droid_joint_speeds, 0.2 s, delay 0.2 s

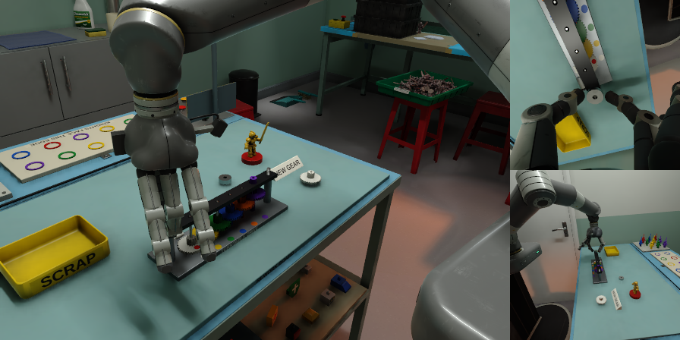R joints 25 62 78 106 -89 86 -116, 529 247 114, 0 0 -100, -97 25 0, 34, tips 0 -30 176, 30 123 159, 0 28 178, -30 122 159. Torso joints 732. Base. Camera 34 471 493, 68 -55 -49, -62 -79 3

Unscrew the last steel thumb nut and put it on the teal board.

[-0.01, 0.00, 0.01, -0.01, -0.01, 0.02, 1.80, 0.77, 0.000, 0.000, 0.000, 0.000, 0.000, 0.000, 0.000, 0.000, 0.000, 0.000, 0.000, 0.000, -0.004, 0.000, 0.000, 0.00]
